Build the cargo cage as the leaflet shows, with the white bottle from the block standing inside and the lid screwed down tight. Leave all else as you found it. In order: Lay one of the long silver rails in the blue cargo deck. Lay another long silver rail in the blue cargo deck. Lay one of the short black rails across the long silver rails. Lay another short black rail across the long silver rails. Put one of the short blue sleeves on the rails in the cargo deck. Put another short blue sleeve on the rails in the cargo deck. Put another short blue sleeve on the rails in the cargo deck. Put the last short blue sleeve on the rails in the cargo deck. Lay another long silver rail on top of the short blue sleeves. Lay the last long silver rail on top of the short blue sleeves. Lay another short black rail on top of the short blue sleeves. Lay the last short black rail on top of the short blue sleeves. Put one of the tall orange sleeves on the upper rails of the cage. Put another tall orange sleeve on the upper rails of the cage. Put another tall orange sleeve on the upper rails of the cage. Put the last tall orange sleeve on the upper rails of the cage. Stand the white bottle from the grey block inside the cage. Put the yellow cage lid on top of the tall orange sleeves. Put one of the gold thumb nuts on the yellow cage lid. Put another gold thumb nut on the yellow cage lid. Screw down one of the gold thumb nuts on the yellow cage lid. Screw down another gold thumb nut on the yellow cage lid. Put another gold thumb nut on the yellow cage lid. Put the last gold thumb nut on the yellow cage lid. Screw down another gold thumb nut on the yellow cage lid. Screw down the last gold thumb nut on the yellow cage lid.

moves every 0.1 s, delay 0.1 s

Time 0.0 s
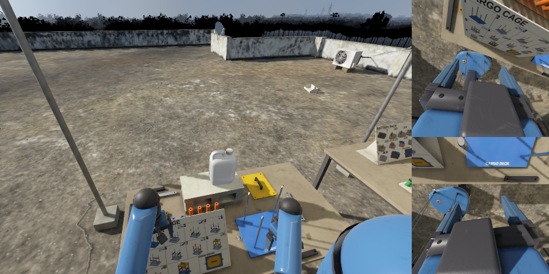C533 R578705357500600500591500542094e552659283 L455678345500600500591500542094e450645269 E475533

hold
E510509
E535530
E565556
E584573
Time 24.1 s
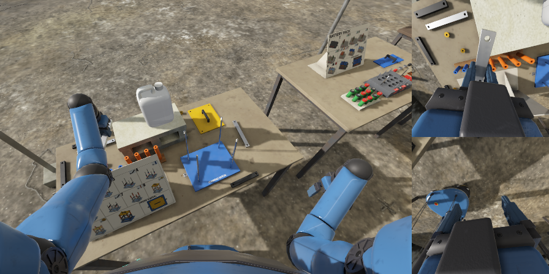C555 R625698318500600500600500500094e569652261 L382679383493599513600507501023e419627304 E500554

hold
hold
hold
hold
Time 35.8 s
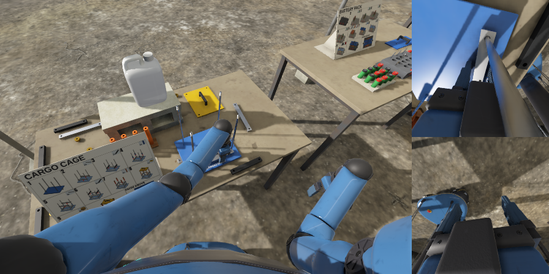C555 R625698317500600500600500500094e570652260 L518704366500600500543500410040e478630298 E500554

L500470500
L500462500
L500454500
L500448500
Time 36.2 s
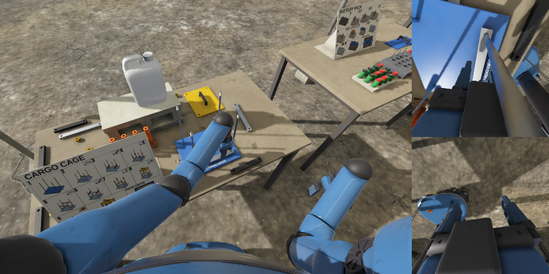C555 R625698317500600500600500500094e570652260 L518692366500600500543500410040e478632297 E500554

L499446501
L497447504500499500500
L489453513502496500500
L480459524504493501500
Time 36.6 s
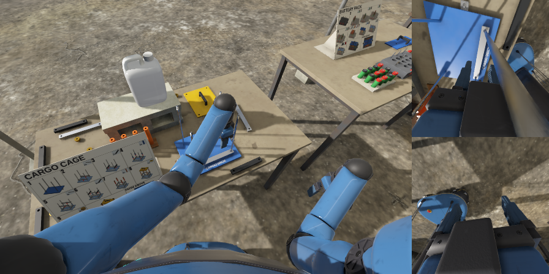C555 R625698317500600500600500500094e570652261 L517669366500600501543500410040e478630299 E500554

L473465531505492500500
L469469534505491499500
L467471533505490499500
L466471531506490499500
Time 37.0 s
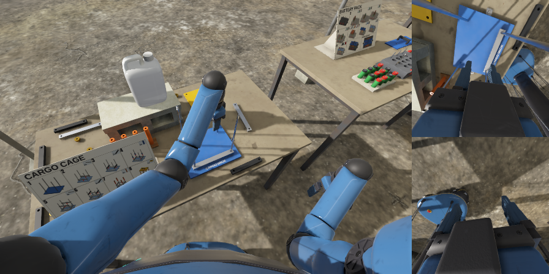C555 R625698317500600500600500500094e570652260 L507653379500600508554506416040e475624307 E500554

L463472529506490498500
L461473527505490497500
L458476524503490497500
L455480522502490497500
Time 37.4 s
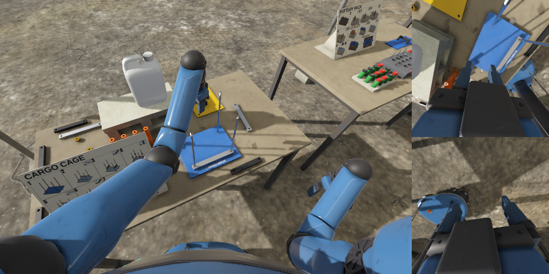C555 R625698317500600500600500500094e570652261 L490640392502599516566511426040e468618314 E500554

L452485518502491498500
L450490514502492499500
L448495509502492500500
L446500504501491501500
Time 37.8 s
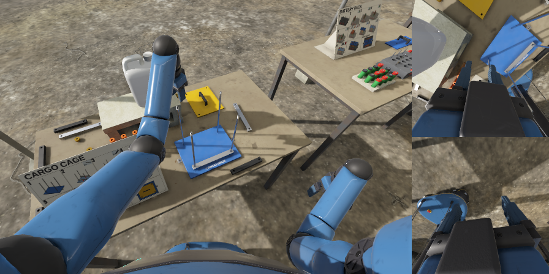C555 R625698317500600500600500500094e570652260 L472634399503598519575510435040e458614319 E500554

L446506499500491502500
L447510495499492502500
L452513493498492501500
L457513492497493500500
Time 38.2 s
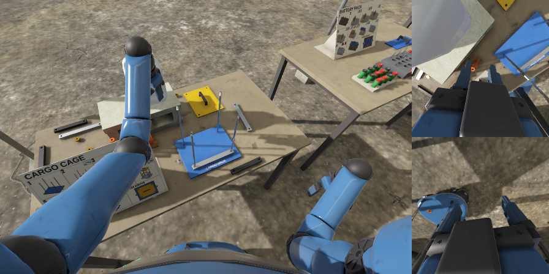C555 R625698317500600500600500500094e570652260 L446635400499598519584512447040e447616319 E500554

L465511493497495499500
L474509494498496499500
L485505497499497499500
L495501499
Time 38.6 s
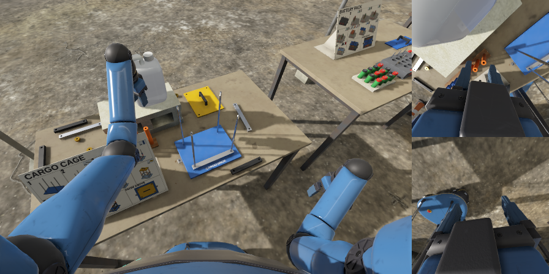C555 R625698317500600500600500500094e570652260 L430641397498599515588509454040e439618317 E500554

hold
hold
hold
hold
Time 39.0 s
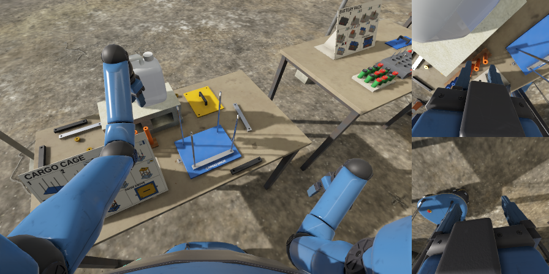C555 R625698317500600500600500500094e570652260 L429641397499599515589508455040e438618317 E500554

hold
L500500500
hold
L500500500
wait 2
B501499502
B505495510
B511489522
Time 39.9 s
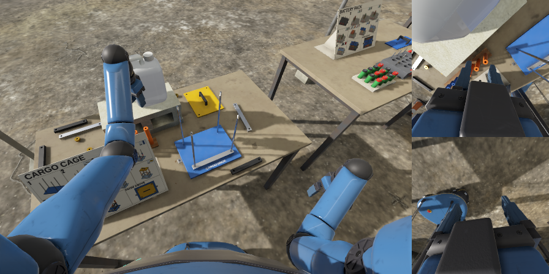C555 R625698317500600500600500500094e570652261 L429641397499599515589508455040e438618317 E500554

B518483534
B524478544
B529474553
B532471559
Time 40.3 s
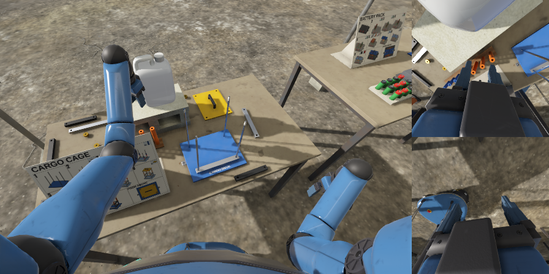C555 R625698318500600500600500500094e571652261 L429641397499599515589508455040e439618318 E500554

B534470562
B534471562
B532472560
B529474555
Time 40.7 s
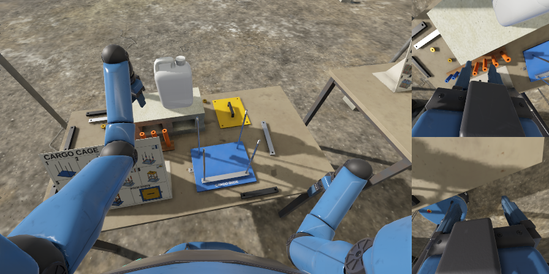C555 R625698317500600500600500500094e570652261 L429641397499599515589508455040e438618317 E500554

B524478546
B519483536
B512488524
B505494511
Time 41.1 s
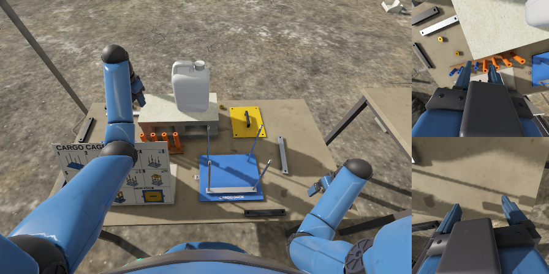C555 R625698317500600500600500500094e570652260 L429641397499599515589508455040e438618316 E500554

hold
hold
hold
hold
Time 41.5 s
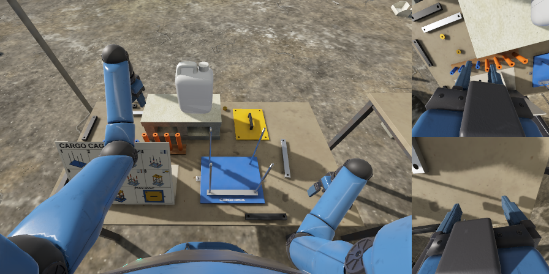C555 R625698317500600500600500500094e570652261 L429641397499599515589508455040e438618317 E500554

hold
R500500511500501500460
R499499521500501500460
R497499529500502500460
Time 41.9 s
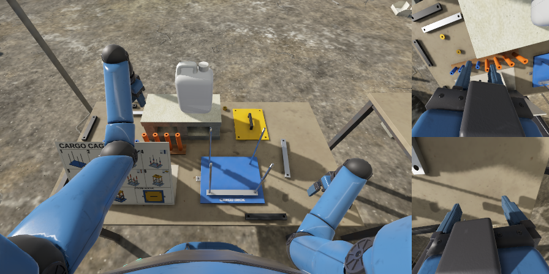C555 R625698319500600500600500499094e571651261 L429641397499599515589508455040e438618317 E500554

R496499534
R494497540500502500500
R491496544500503500466
R487495547501503500500
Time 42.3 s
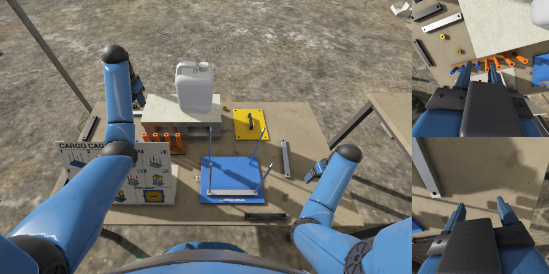C555 R623698334500600499600500496066e575648271 L429641397499599515589508455040e438618317 E500554

R483493549501503500500
R480491547501503500500
R479491543501503500500
R479491538500503500500
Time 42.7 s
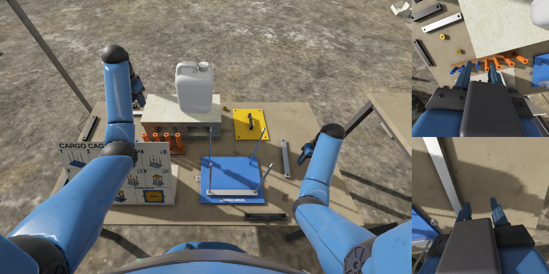C555 R616695355500600500600500492046e578642285 L429641397499599515589508455040e438618317 E500554

R480491533500503500500
R482492527
R484494521501501500500
R487495516501501500500
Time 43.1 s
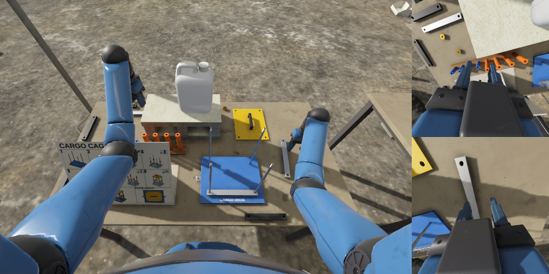C555 R607692370500600499599500488046e577635296 L429641397499599515589508455040e438618317 E500554

R490495512
R494496508500501501500
R496498505
hold
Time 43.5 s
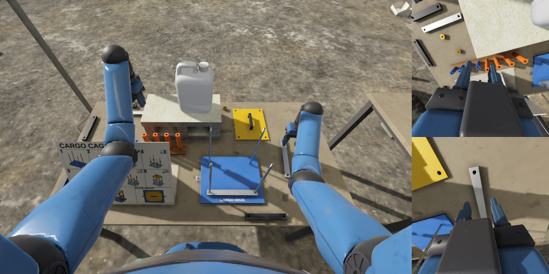C555 R603690376500600500599500486046e576632301 L429641397499599515589508455040e438618317 E500554

hold
hold
hold
hold
R500506499
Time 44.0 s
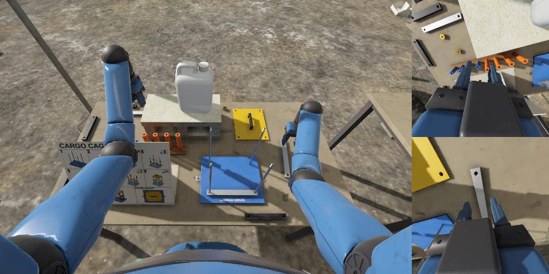C555 R603690376500600500599500486046e576632301 L429641397499599515589508455040e438618317 E500554

R500512499
R500517498501500499500
R500520498
R499522499
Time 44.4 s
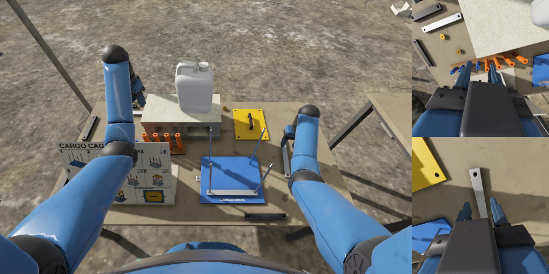C555 R603696376500600500599500486046e575632300 L429641397499599515589508455040e438618317 E500554

R500521500
R500518500
R500515500
R500510500
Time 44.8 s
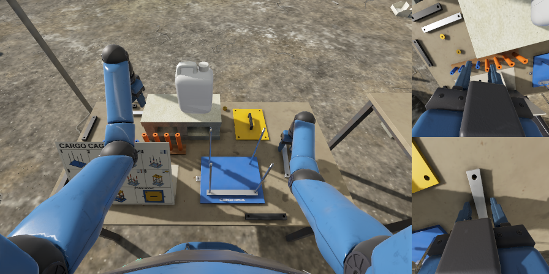C555 R602705376500600500599500486046e575632301 L429641397499599515589508455040e438618317 E500554

R500506499
R500503499
hold
hold
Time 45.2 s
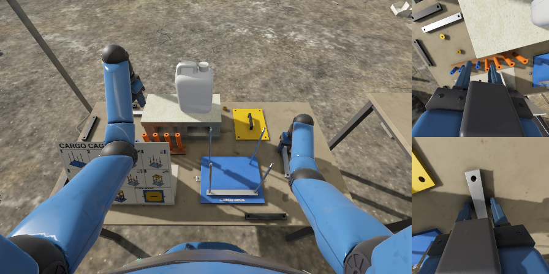C555 R602707376500600501599500486046e576631302 L429641397499599515589508455040e438618317 E500554

R500500500500500500460
R500500500500500500460
R500499500500500500460
R500499500500500500460
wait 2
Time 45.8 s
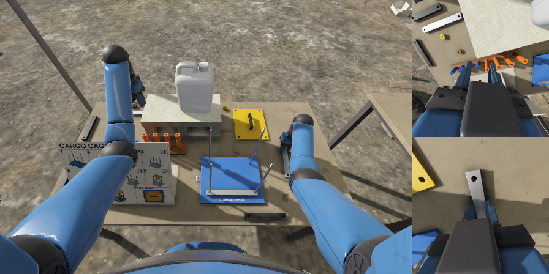C555 R602707376500600501599500486024e576631302 L429641397499599515589508455040e438618317 E500554

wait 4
R500498499 L500498500
R500495499e500495500 L500495500e500495500
R500489500e500488501 L500489499e500489500
R500483500e501482502 L500484499e500484500
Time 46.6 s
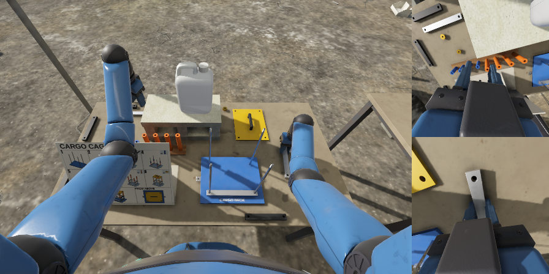C555 R602707375500600501599500486024e576632301 L429641397499599515589508455040e438619317 E500554

R499478499e500480501 L500480499e500481500
R499474499e500479500 L500476499e500478501
R500471500e500479500 L500472499e500476502
R500474500e500479501 L500474500e500477501
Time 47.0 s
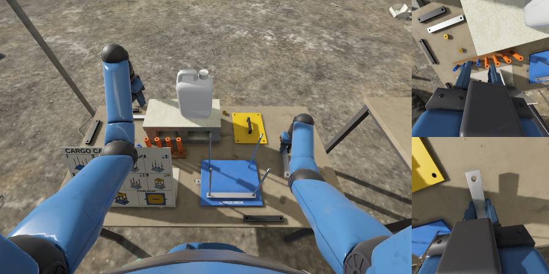C555 R602706376500600501599500486024e575633301 L429640397499599515589508455040e438619317 E500554

R500478500e500478501 L499478500e500479500
R500479499e500478501 L499480500e500480500
R500478500e500478501 L500479500e500479500
R500478499e500478501 L500479499e500479500
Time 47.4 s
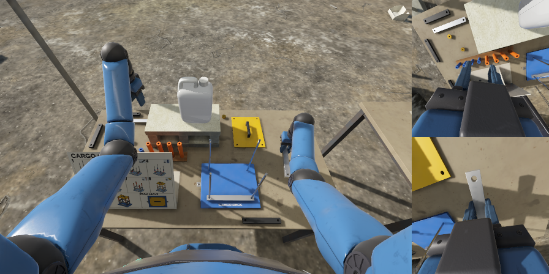C555 R602706375500600501599500486024e575633301 L429640397499599515589508455040e438619317 E500554

R500477499e500478501 L500478499e500479500
R500477499e500478501 L500478499e500479500
R500478500e500478501 L500478500e500479500
R500478500e500478501 L500479500e500479500
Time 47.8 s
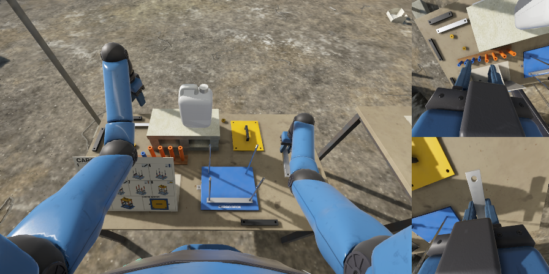C555 R602706375500600501599500486024e575633301 L429640397499599515589508455040e438619317 E500554

R500477500499500500500e500478501 L500478499e500479500
R500478499e500479501 L500478499e500480500
R499480499e500480500 L499480500e500480500
R499480499e500480500 L499480500e500480500
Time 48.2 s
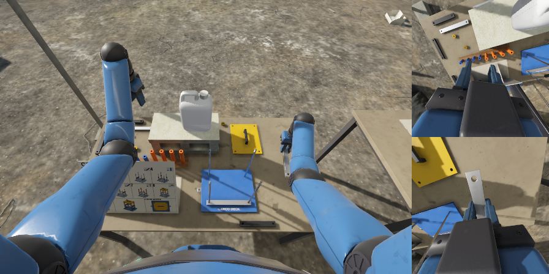C555 R602705375501600500599499486024e576632301 L429639397499599515589508455040e438618317 E500554

R500479500e500480500 L500480499e500480500
R500480500e500480500 L500481499e500481500
R500481499e500480500 L500482499e500481499
R500483499e501479500 L500484500e500482499
